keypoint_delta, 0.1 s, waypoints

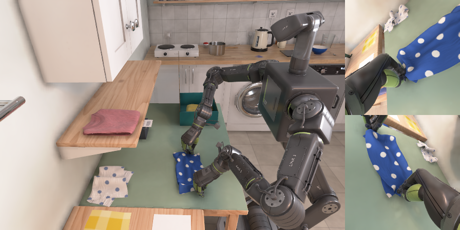R 78 789 941, -1 100 0, -75 -1 -67, 0, tips 12 50 121, 21 44 124, 1 52 126, -12 47 121, -28 49 109. L 106 790 696, 0 100 0, 100 0 7, 0, tips 14 -42 124, 21 -53 126, 5 -45 124, -12 -47 122, -28 -49 110. Base. Camera 1625, -1 51 86, 100 3 0

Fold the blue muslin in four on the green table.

R500501500500500501500500501t508530482i498483491m504488493l500501500 L499502499502500501502500501t506462478i498525488m500509494r500500500l500499500 B500500500
